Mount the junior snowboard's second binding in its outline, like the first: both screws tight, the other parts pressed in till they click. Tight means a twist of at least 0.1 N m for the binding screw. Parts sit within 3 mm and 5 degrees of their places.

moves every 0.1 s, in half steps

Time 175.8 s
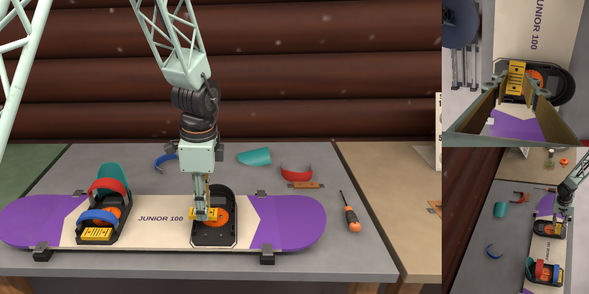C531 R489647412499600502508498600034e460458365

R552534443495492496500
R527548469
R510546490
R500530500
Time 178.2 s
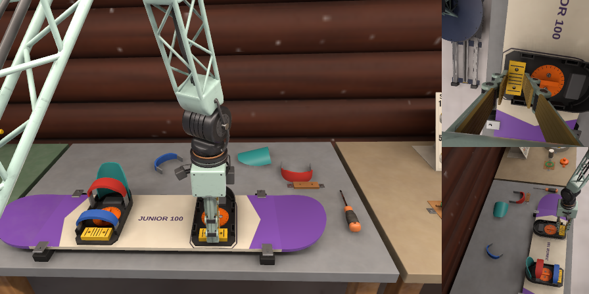C531 R493660406500600500504500600034e470466370

R501532502
R501524502
R501514502
R501506502
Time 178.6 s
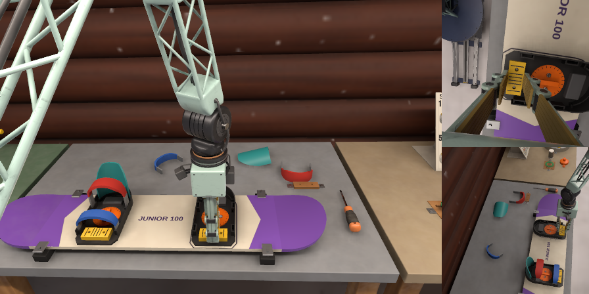C531 R493660406500600500504500600034e470466370

R501498502
hold
R501496502
hold
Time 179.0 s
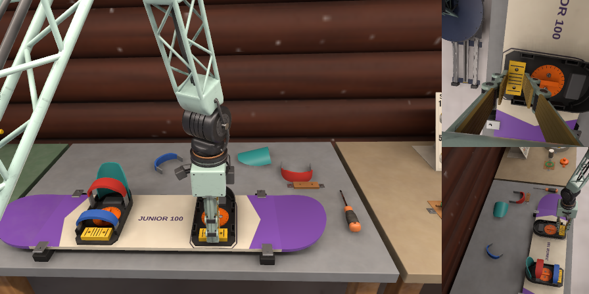C531 R493660406500600500504500600034e470466370

hold
R501496502500500500515
hold
hold
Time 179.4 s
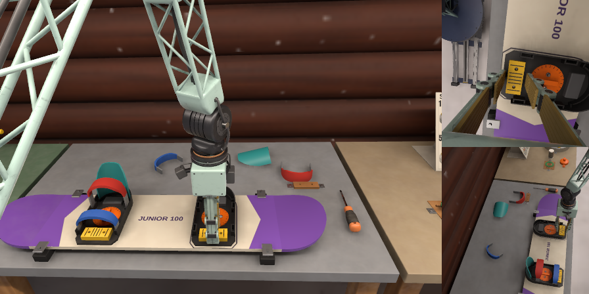C531 R494659407500600500504500600050e470466370

hold
R500492500
R500472500
R496456511500510500540
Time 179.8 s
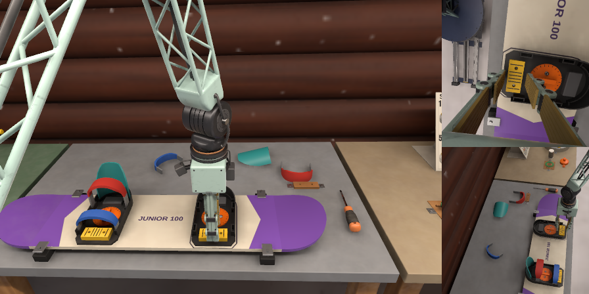C531 R494656407500600500505500600050e469464368

R486452528499526498540
R478460550497544500540
R470468563496556498540
R468478570496562498540
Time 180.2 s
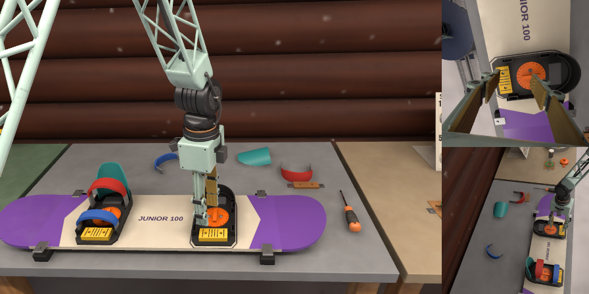C531 R489648417501600498537501593080e461460367

R463484574496566498540
R465486572496566498540
R466488574498566497540
R466488574499566496539
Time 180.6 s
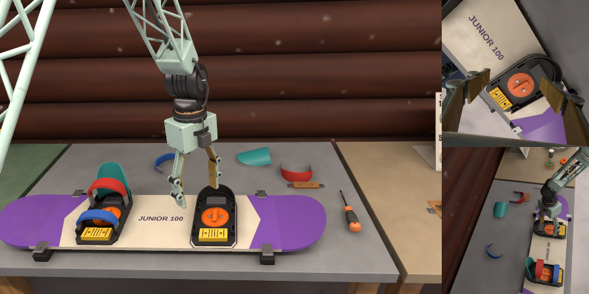C531 R481645432502600494575502566124e454463375

R466490571498566494500
R466494571498568494500
R466498571500568493500
R465498570500566490500
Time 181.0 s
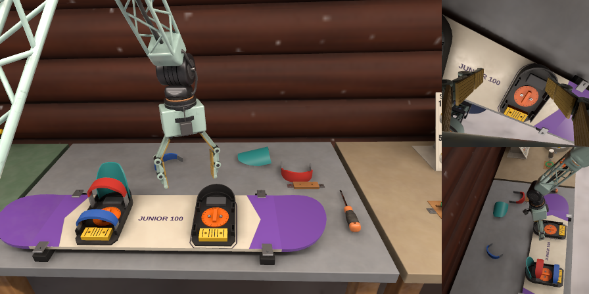C531 R475643447504599490597498522142e448467383

R467500568500564490500
R468502570500564490500
R469504569501566489500
R468506570500566487500
